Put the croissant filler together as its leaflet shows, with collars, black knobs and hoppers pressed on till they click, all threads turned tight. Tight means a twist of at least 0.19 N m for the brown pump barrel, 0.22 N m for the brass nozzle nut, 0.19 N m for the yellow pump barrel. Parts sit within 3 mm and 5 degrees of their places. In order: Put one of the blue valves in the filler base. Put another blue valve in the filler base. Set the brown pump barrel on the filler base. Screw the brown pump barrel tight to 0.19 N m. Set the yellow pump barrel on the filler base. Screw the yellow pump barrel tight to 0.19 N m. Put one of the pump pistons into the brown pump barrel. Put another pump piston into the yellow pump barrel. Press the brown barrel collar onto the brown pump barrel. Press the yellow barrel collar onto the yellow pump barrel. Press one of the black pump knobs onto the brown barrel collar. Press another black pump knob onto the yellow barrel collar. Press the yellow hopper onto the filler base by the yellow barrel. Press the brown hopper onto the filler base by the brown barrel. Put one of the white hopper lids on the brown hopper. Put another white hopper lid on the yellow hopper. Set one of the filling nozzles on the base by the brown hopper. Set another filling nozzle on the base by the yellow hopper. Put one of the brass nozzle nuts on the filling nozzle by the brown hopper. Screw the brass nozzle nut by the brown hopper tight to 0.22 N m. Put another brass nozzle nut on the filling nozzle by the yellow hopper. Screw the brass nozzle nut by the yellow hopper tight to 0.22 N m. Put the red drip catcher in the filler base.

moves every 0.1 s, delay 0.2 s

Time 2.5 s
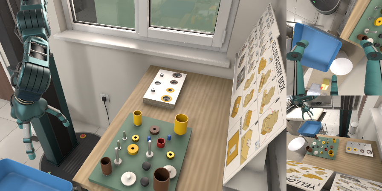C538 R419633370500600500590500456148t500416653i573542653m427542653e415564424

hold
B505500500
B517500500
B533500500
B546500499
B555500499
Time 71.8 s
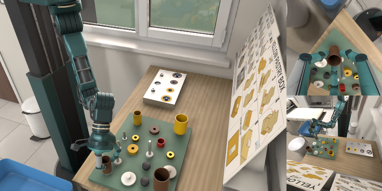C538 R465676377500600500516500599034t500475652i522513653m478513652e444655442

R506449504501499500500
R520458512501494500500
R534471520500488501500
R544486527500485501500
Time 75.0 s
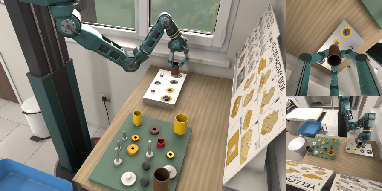C538 R545649509500600500401500515034t500475652i522513652m478513652e485641502

R514499554501487499500
R513500551501487500500
R512503545501489500500
R508508531501492499500
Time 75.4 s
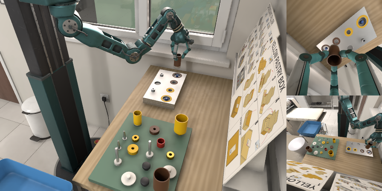C538 R551649531500600499400500495034t500475652i522513652m478513652e487634513

R505511516501496499500
R502508505
hold
hold
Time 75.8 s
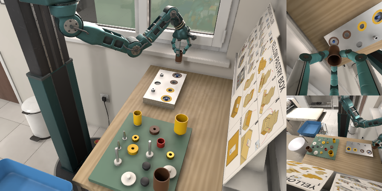C538 R555652546500600500401500483034t500475652i522513652m478513652e487630519

hold
hold
R500505499e500505500
R500512499e500512500
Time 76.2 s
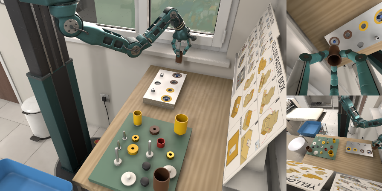C538 R555653546500600500401500483034t500475652i522513652m478513652e487630519

R500520499e500519500
R500525500e499523500
R500527500e499524500
R500524500e499523500
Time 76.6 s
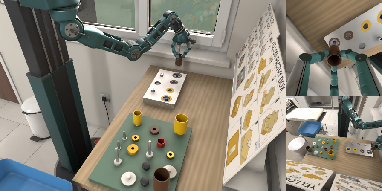C538 R555659545500600500401500483034t500475652i522513652m478513652e487635518

R500520500e500521500
R499519500e500520500
R500516500e501518501
R500511500e502514501
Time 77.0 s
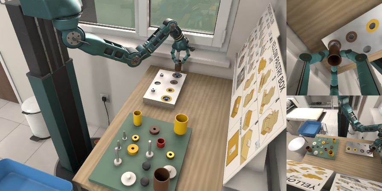C538 R555670545500600500401500483034t500475652i522513652m478513652e487647518

hold
hold
hold
hold
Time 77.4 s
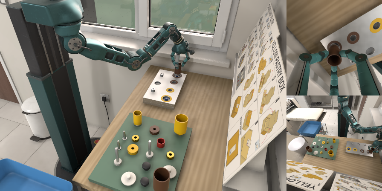C538 R555673546500600500401500483034t500475652i522513652m478513652e487650519

hold
R499502499
R499503498
R499504498
R500504499
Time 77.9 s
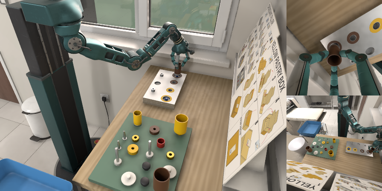C538 R555673545500600500401500483034t500475652i522513652m478513652e487651518

R500505500
R500506500
R500505500
R499506500
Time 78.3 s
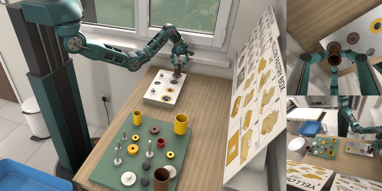C538 R555675545500600500401500483034t500475652i522512652m478513652e486652518

hold
hold
R499502499
R499500499
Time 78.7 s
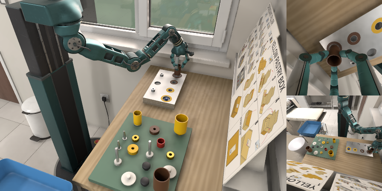C538 R555675545501600501401501483034t500475652i521512652m478513652e486652518

R500498499
R500496500
hold
hold
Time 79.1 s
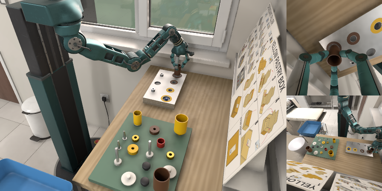C538 R555675545500600500401500483034t500475652i522512652m478513652e486652518

hold
hold
R500500500
R500501500501499499500
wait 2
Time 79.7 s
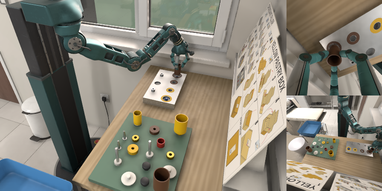C538 R555674545501600501401501483034t500475652i522512652m478513652e486652518

R500503500
R500505500
R499506500
R499504500
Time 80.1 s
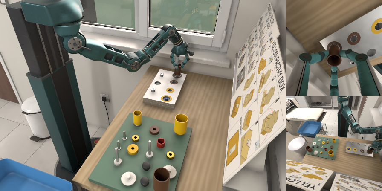C538 R555676545501600501402501482034t500475652i522512652m478513652e486652518

hold
hold
R500501500500522500500t500514494i480490490m519489490
R499501500500543500500t500515494i479489490m520489490
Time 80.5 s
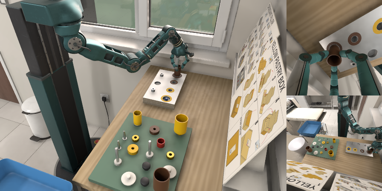C538 R555677545501600501402501482034t500475652i522512652m478513652e486653517

R499501500500552500500i479489490
R499501500500552500500i479489490m520489490
R499501500499553500500i479489490m520489490
R500501500499552500500i479489490m521489490
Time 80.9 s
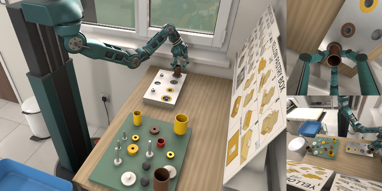C538 R555677545502600501412501547034t500475652i521512652m478513652e486647524

R500501500500546500500i480490490
R500500500500539500500i479489490
R500500500500533500500i479489490
R500501500500521500500i479489490
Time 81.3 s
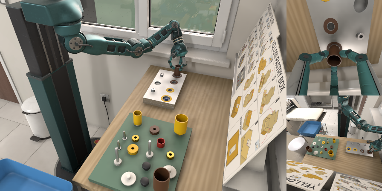C538 R555677545502600500454501589034t500475652i521512652m478513652e490636528

R500500500500509500500i479489490
Ri479489490
Ri479490490
Rt500512495i483491492m517491492
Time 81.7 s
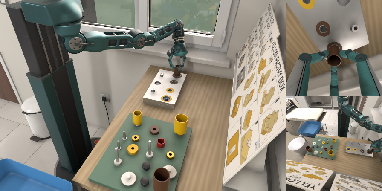C538 R555677545501600499479501598034t500475652i521512652m478513652e494623530

Rt500505499i493497498m507496498
R500501500500499500500t500499500i501500500m499500500
R500500500500499501500t500499500
R500500500501498502500t500498500i501501500m499501500
R501500500501488501500t500498500i502501500m498501500
R500500500500476500500t500497500i503501500m498501500
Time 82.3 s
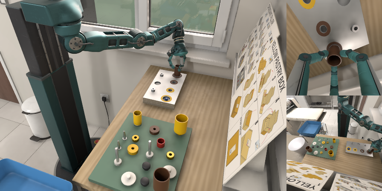C538 R555677545501600499478501597037t500473652i523513652m476514652e494623530

R499500499500469500500
R500499499500462500500i502501500m498501500
R500500499500453500500
R500500500500448500500t500499500i501501500
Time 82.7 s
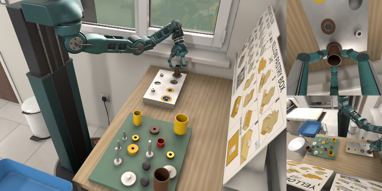C538 R555676545500600500445500584043t500470652i526515652m474515653e490637527

R500500499500446500500
R500499499500446500500
R500500499500446500500
R500500500500459499500
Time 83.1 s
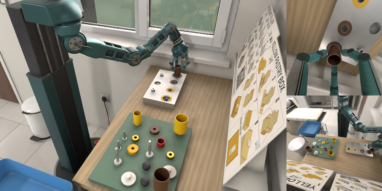C538 R555677545500600500406500534045t500469652i527515653m473515653e487648523

R500500499500480499500
hold
R500500500
Ri499500500m501500500
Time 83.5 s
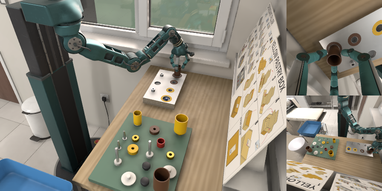C538 R555676545501600499402501478045t500469652i527515653m473515653e486652518

Rt500505500i495497500m505497500
R500500500501501501500
hold
R500500500500501500500t500505500i499500500m505497500
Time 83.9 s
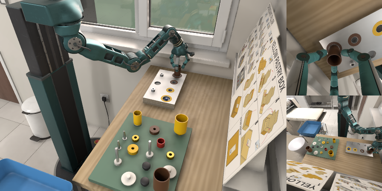C538 R555677545501600500402500478041t500471652i525514653m475514653e486652518

R500500500500514500500t500504499i494497498m506497498
R499500500500535500500t500510496i486492494m514492494
R499501500500549501500t500513494i481489490m518489490
R500500500499554500500t500511495i485492493m515492492
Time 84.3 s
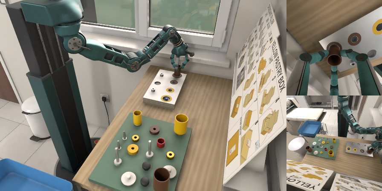C538 R555676545500600500401500486036t500474653i524514653m477513653e486652518

R500500500499555500500t500512495i484491492m516491492
R500500500499554500500t500514494i482490491m518490491
R500499500500548500500t500515494i480488490m520489490
R500499500500539500500
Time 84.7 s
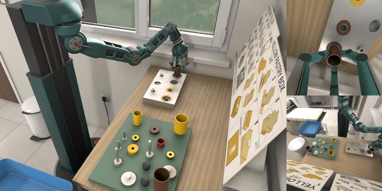C538 R555677545499600500417499556034t500474652i522513652m478513652e488644525

R500499500500533500500
R500499500500528500500
R500499499500518500500
hold
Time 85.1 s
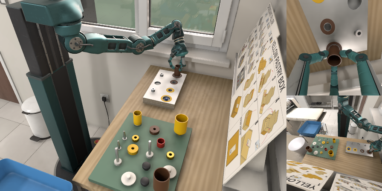C538 R555677545499600500463500593034t500475652i522513652m478512652e492629529

hold
hold
hold
hold
R499499499
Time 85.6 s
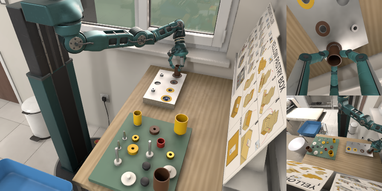C538 R555677545500600500478500598034t500475652i522513652m478512652e494621529

hold
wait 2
Rt500508497i490494496m510494496
R500498499500498500500t500499500i499500500m501500500
R500499499500487500500i501500500m499500500
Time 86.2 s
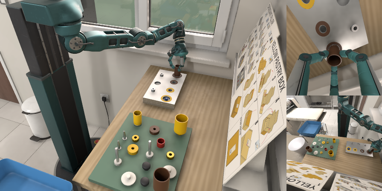C538 R555677545500600500478500598034t500475652i522513652m478513652e494622529

R500499499500475500500t500498500i501501500m499501500
R499500499500469500500t500498500i501501500m499501500
R499500500500463500500t500497500i502501499m499501499
R499500500500454500500i502501499m498501499
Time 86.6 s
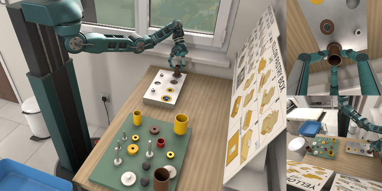C538 R555676545499600500451499587039t500472652i524514653m476514653e491633528

R499500500500447500500
R500500499500446499500t500499500i502501500m498501500
R500500499500446499500t500499500
R500500499500446500500
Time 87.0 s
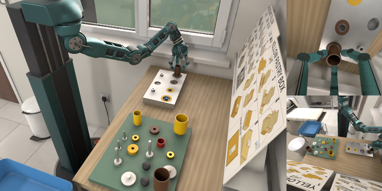C538 R555676545499600500410499543043t500470652i526515652m474515652e487645525

R501500499500459500500t500499500
R501500499501480500500
hold
hold
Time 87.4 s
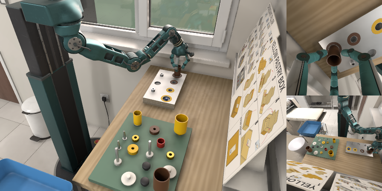C538 R555676545500600500402500478045t500469652i527515652m474515652e486652517

hold
hold
hold
R499501500
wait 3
